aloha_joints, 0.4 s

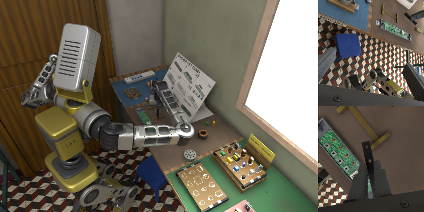R joints 77 38 -73 106 -98 87 23, 447 -95 91, 11 22 -97, 69 -72 -9, 11. L joints -32 51 73 137 -63 93 10, 264 315 210, 48 -59 -65, -40 -81 43, 110. Torso joints 334. Base. Camera -252 -754 932, 56 52 -64, 68 -73 0
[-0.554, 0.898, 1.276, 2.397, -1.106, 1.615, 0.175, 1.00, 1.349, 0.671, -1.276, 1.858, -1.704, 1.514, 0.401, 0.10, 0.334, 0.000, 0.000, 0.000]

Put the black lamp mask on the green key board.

[-0.554, 0.898, 1.276, 2.398, -1.106, 1.615, 0.176, 1.00, 1.262, 0.580, -1.329, 1.908, -1.817, 1.354, 0.124, 0.00, 0.334, 0.000, 0.000, 0.000]
